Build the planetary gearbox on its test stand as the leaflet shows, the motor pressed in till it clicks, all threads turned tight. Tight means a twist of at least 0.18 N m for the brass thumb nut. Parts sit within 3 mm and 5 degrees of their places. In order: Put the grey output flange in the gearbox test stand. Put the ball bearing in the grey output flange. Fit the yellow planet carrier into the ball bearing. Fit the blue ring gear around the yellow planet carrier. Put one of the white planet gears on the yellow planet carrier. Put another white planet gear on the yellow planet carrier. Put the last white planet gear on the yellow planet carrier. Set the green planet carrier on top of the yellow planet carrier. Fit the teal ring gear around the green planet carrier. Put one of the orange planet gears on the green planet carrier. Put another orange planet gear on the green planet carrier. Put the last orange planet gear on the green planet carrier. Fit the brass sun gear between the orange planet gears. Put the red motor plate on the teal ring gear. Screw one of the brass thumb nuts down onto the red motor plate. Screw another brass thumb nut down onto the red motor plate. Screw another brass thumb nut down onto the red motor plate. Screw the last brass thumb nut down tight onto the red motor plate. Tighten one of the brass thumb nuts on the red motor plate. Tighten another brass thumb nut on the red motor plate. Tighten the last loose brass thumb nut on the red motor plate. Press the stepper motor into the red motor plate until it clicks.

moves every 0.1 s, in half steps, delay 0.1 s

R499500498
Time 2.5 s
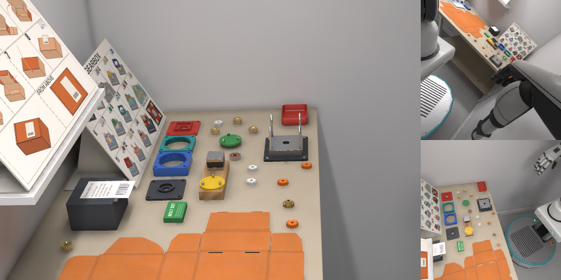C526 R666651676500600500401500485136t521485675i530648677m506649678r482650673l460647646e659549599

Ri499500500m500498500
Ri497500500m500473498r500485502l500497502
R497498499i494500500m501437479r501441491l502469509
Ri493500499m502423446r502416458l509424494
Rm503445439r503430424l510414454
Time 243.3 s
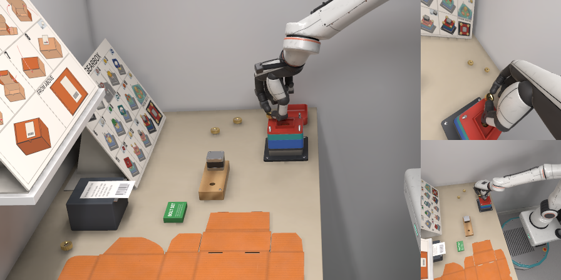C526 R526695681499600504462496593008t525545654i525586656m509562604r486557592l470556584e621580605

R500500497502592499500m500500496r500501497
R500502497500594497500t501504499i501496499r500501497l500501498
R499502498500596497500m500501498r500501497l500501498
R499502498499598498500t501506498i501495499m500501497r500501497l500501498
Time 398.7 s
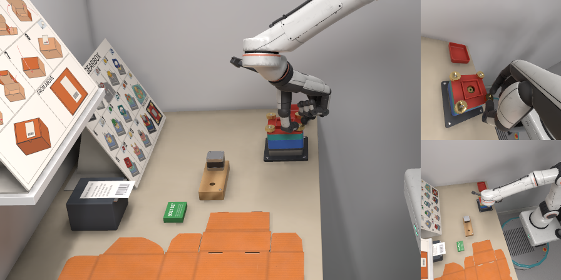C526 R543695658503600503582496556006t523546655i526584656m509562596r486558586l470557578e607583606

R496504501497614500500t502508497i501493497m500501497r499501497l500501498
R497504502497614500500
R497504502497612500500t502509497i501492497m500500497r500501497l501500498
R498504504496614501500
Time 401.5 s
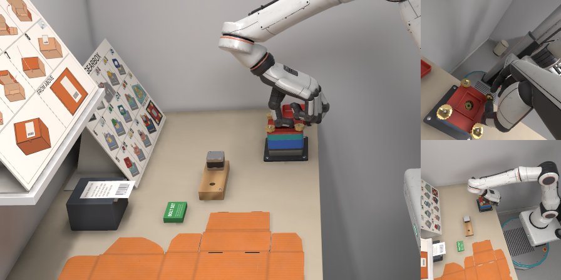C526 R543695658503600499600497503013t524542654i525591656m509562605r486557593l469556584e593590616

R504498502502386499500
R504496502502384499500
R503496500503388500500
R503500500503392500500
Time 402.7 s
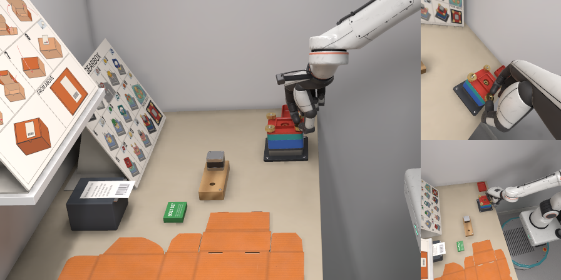C526 R543695659500600504480496598008t525545654i525586656m509562604r486557592l470556583e640580595

R500502497500596500500i500497499m500500496r499501496
R498502497499604498500t501504499m500500497l500501498
R496502498499610498500i500497499m500500497r500501497l500501498
R496502498498612497500t502505499i501496499m500501497r500501497l500501498
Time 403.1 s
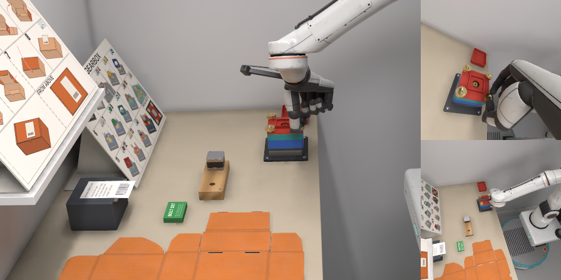C526 R543695658501600504551496586006t524546654i525585656m509562599r486558588l470557580e620580602

R499504498498616497500t502506498i501495498m500501497r500501497l500501497
R497504500498614497500t502507498i501494498m500501497r500501497
R497504500497616500500m500500497r500501497l501500498
R498504501497614500500t501508497i501493497m500500497l501500498
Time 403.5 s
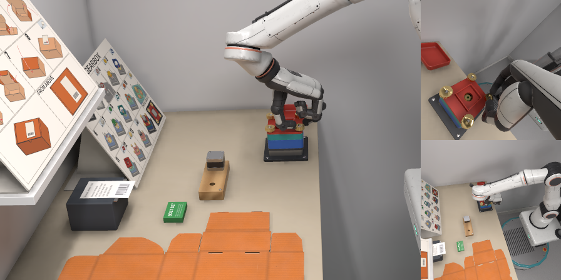C526 R543695658504600501598496517006t524546654i525585656m509563595r486559584l469558576e597587611

R498504501497614500500i501492497m500500497r499501498
R500504503498614501500t502509496m500501497r499501498l500501498
R501504502498614501500
R501504502497612502500t502508497m500501498r500501498l500501498
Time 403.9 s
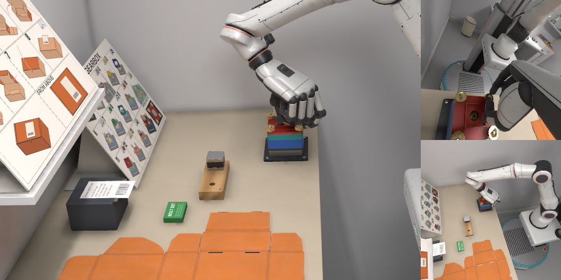C526 R542695658504600498577496436007t524546654i525585656m509563591r485560582l469559574e591593623

R501502502497576502500t501504499i501497499m500499500r500500499l501500500
R503500500t500500501i500501500m500499501r500500501l500499501
R504498499500466503500t500499500
R506496498500416503500t500498500i499503500m500500501r500500501
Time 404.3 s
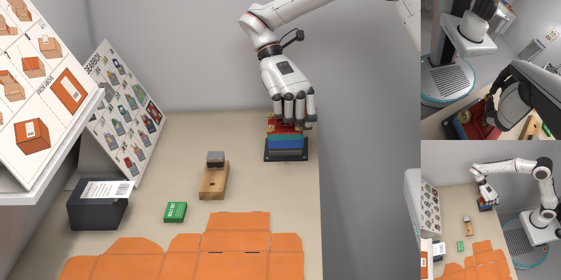C526 R542695658502600496545495411007t523546655i525585656m509563591r486560581l469558574e595593628

R502496496501390502500t500497500i499503500
R502498496502384499500t500496500i499504500l501500500
R503498498500384497500t501498500i500504500m500499506r500498504l501500502
R504498499503384498500m500500509r500498507
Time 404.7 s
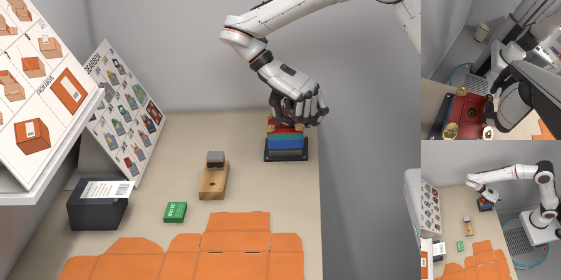C526 R542695658503600498596497471013t523542654i525589656m509563592r486560582l469558575e592592621

R504498499503384498500m499499510r500499506l501498508
R504496499503386498500m499500507r500501505
R504496502502386499500m500500504r500500503
R504496502503386500500m500500503r500500503l500500502
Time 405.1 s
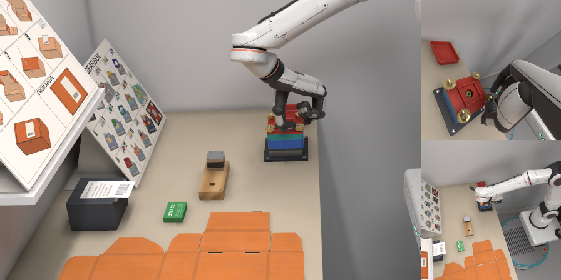C526 R543695658504600501584496554013t524542654i525591657m509562603r486559590l469556582e601585609

R502498503503388500500l501500502
R501500502501394502500r500499503
R501502502501400502500t500505500i500495500
R503502500501406502500
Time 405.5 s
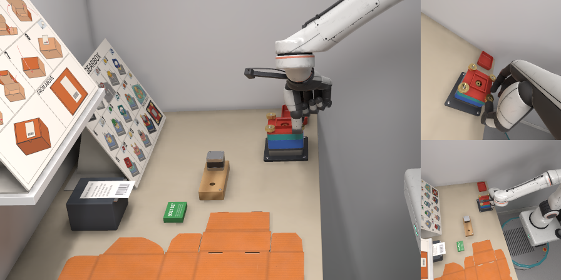C526 R543695659502600503518496598013t524542654i525591657m509562605r486558593l470556585e624580601

R503502500501416502500i500495500
R503500500502450503500t500498500i500499500
R503500500501490504500t500500499i501498498m500500499r500500499l500500499
R500500500500534503500t500501499i500497498m500500496r500500496l500500497
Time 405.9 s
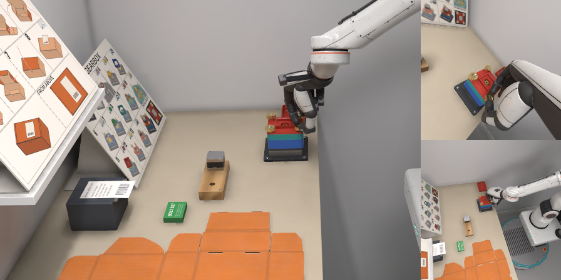C526 R543696659500600504470496595008t525545654i525588657m509562605r486557594l470556585e641580595

R499500498500570500500t500503499i500496498l500500496
R499500496500590500500m500500496r500500496
R499502496500602500500t500503500m500500496r500501497l500501497
R499502498499608498500t501504499i501497499r500501497
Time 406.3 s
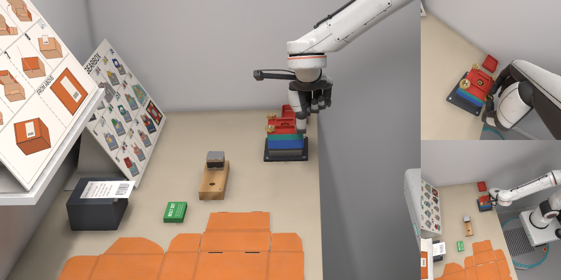C526 R543695659500600504522496597006t524546654i525585655m509562601r486557589l470556581e630579599

R496502498498612497500m500501497r500501497l501501497
R496502498498614497500t502505498i501495499m500501497r500501497
R497504500498614497500t502506498m500501497r499501497l500501497
R497504500496614498500t502507498i501494498m500500497r499501497
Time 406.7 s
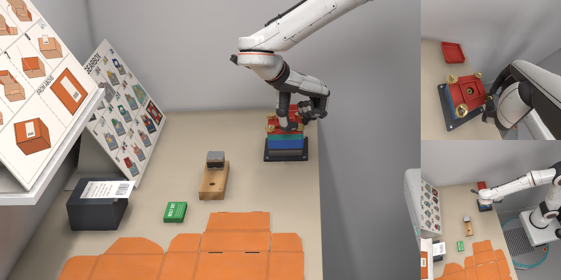C526 R543695658503600503588496547006t524546654i526585656m509563596r486558586l470557577e605584607

R496504501497614500500i501493497m500500497r499501497l500501498
R497504502497614500500t501509497m500500497l501500498
R500504503498614501500i501492497m500501497r500502497l501501498
R500504503498614501500
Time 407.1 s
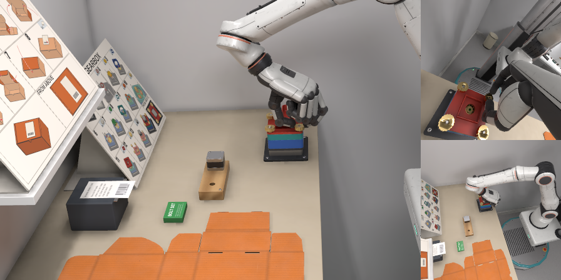C526 R542695657504600499593496464006t524546654i526585656m509563592r485559582l469558575e591591619

R500504503497614502500
R502504503497596502500t501506498i501495498m500500499
R504502502497552502500t500501500i500499500m500500501r500499500
R504500499498498504500t500499500i500501500r500499501l500499501
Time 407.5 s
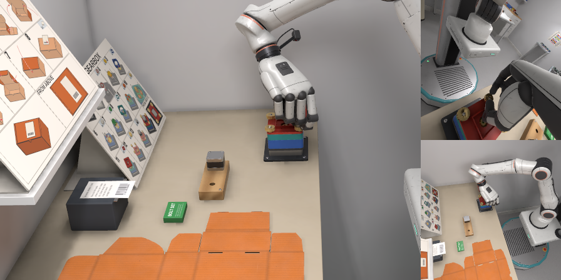C526 R541695658503600496544495410007t523546654i525585656m509564591r486561581l469559574e594593628

R506496498498440504500t501498500i500502500
R505494496500400503500t501497500i500503500
R502496496500386500500t500497500i499503500
R502498496502384499500i499504500m500499504r500499503l501500502
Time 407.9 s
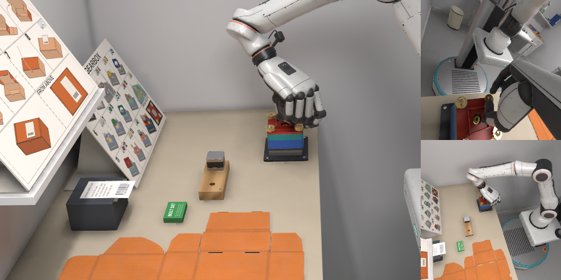C526 R542695658502600497582496442010t524544654i525587656m509564592r486559582l469558574e592593625

R503500500503386498500t500499500m500499507r500497504l501498505
R503498500503386498500m500500508r500496505l500499505
R503498500502384499500i500501500m500499508r500497505l500500504
R506496501502386499500m500500503r500500503l500500504
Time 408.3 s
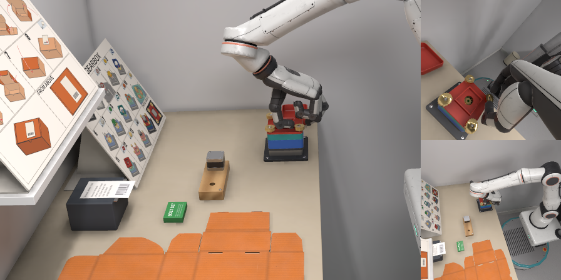C526 R543695658503600500597497524013t524542654i524591656m509563600r486556587l469557579e595588613

R504496502502386499500m500500503r500500503
R501498502503388500500m500500503r500500503
R501500502503390500500m500500503r500500503l501499501
R503502500501396502500t500503500i500497500r500502503l501499502
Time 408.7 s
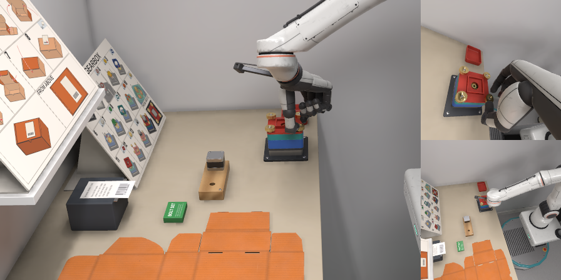C526 R543695659503600503545496589013t524542654i525591657m509562604r486555591l469557583e615581603

R503502500501402502500t500505500i500495500
R503502500502410503500
R500500500502432503500t501498500i501495500
R503498500501466502500t500499500i500499499
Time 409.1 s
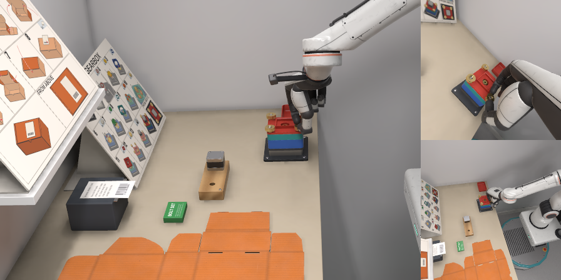C526 R543696659500600504477496597008t524545654i525588657m509562605r486557594l470556585e637579597

Rt500502499i501497498m500500498r500500497l500500498
Rt500503499m500500496r500500496l500500496
R500500500t500504499i500496499m500500495r500500496
Ri500496499m500500495r500501496l501501497
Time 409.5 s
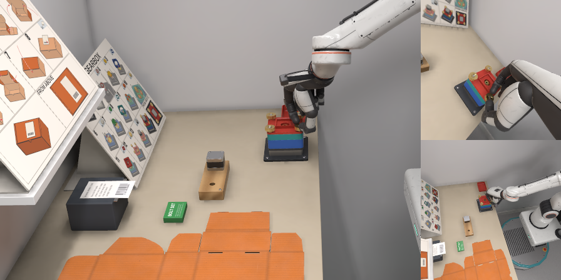C526 R543695659500600504469496595008t524545654i525587656m509562602r486557591l469556582e642580595

Rm500500496r500501496l501501497
R502500499500520500500m500500496l501501497
R502502499500556500500r499501497l500501497
R500502497500580500500l500500499
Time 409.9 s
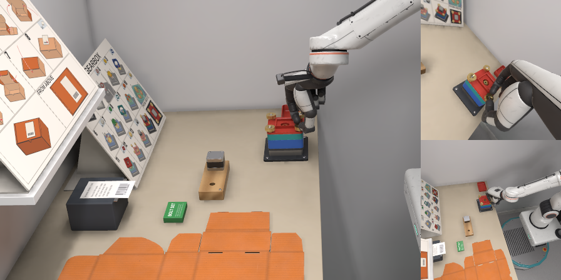C526 R543695659499600504480496598007t524546654i525585656m509562596r486558586l470557578e641580595

R498502497500594500500t501504499i500496499
R498502497499606498500t502505499i501496499
R496502498499610498500t502506498m500500499r500501499l501500499
R497504500498612497500t502507498i501495498
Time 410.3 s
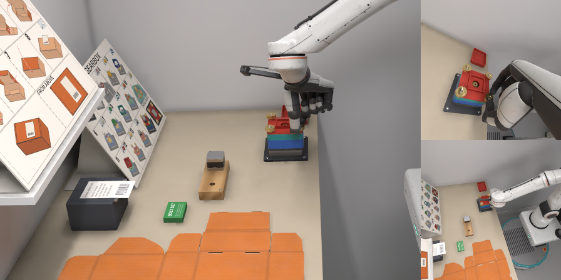C526 R544695658501600504551496586006t523546654i525584656m509562596r486558585l469557577e620580602

R497504500496614498500t502508497i501494497m500501498r500501498l501501498
R497504500497614500500i501493497m500501498r500501498l500501498
R498504501499616498500t502509497m500501497r500501498
R497504502497616500500
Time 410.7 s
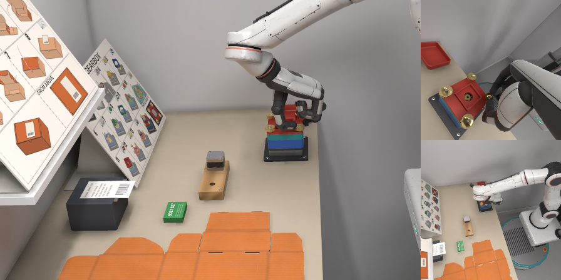C526 R543695657504600502598496517006t523546655i526584656m509563593r486559583l469558575e598587611

R500504503497614500500t502510496i501492497m500500497r500501498l500501498
R500504503497612502500
R501504504497614502500t503510496m500501498r499501498
R502504503497612502500t502509497i501493497
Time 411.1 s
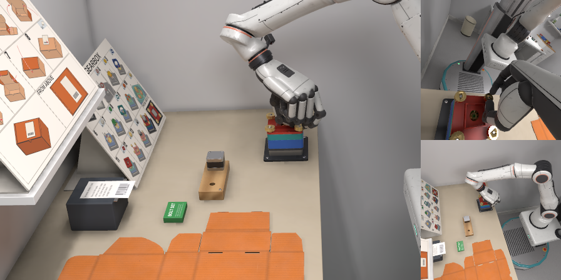C526 R542695657503600498577496436006t524546655i525584656m509563590r486560581l469559573e591593623

R502502503498576501500t501504499i501497499m500500501r500500499
R506500501498530501500t500499500i500501500m500499501r501500501
Rl500500501
Rt501498500i500502500r500500501
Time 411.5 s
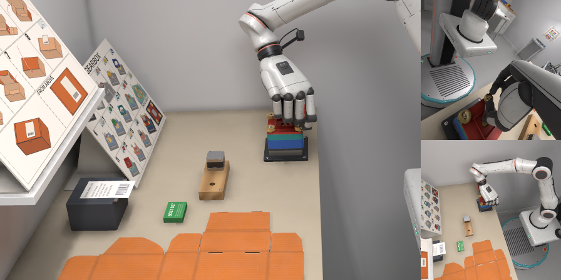C526 R541695658503600496542495409007t523545655i526584656m509563590r486560581l469559573e595593628

R502500499500500503500t501497500i500503500
Rt500495500i499505500
Rt500497500i499505500m500500502r500499501l501499501
Rm500499504r500499503l501498502
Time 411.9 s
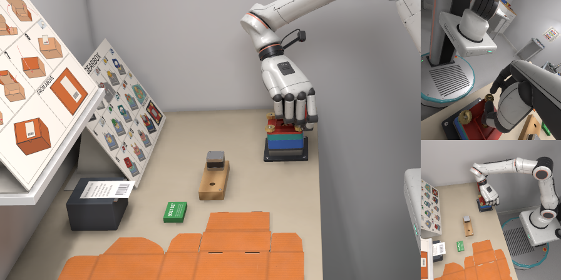C526 R542696658502600496542495409013t523541655i525589656m509563590r486560581l468559574e596592628

R502498499500496500500t501501500m500499507r500498506l501498505
R502496499500462500500m500499508r500498507l501498506
R503494498500420500500m500500508r500499507l501498506
R502494496500396500500m500500506r500498504
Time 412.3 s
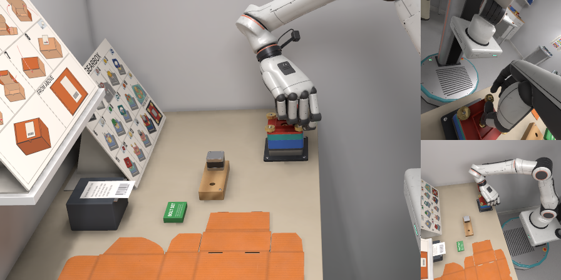C526 R542695658502600496559496419014t524541655i525591656m509562599r486558588l469556580e594593628

R503498498502390499500r500500503l500500502
R504500499503390498500m499500503r500500503l500500502
R504498499503392498500
R504498499503390498500l501500502
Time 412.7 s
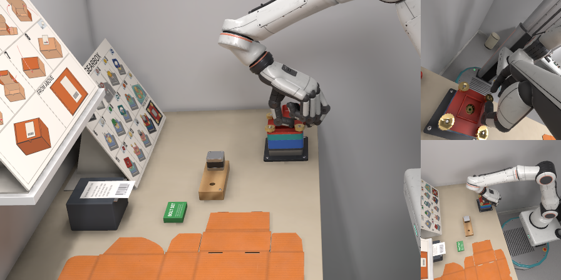C526 R543695658503600498599497487013t524542655i525591656m509562604r486557593l469556583e592591619

R503498500502390499500m500500501
R503496500502392499500
R504496502503390500500
R504498502503390500500
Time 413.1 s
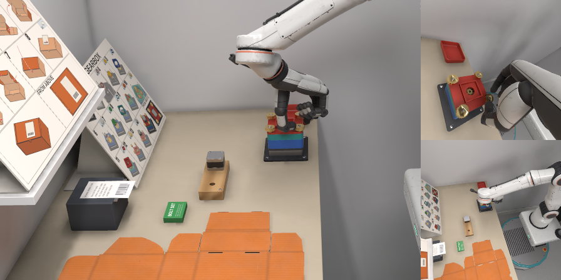C526 R543695658503600501577497564013t524542655i525592656m509561605r486557594l470556585e604584607

R503502500503390500500t500501500i500498500
R501502502503396500500t500505500i500495500
R501502502501402502500
R503500500502426503500i501495500
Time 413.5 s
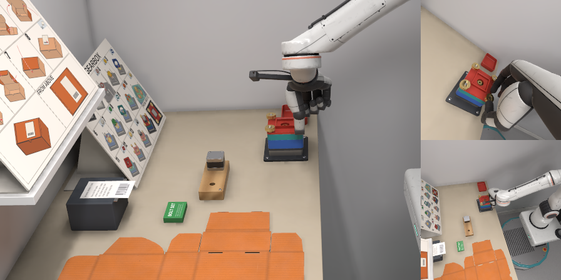C526 R543696659502600504507496600010t524544655i525589657m509561605r486557594l470556585e627579600

R504500499502466503500t500498500i501495500
Ri500498500
R500500500500506503500t500501499i500496498m500500499r499500499l500500499
R499500498498522501500m500500497r499500497l500500498
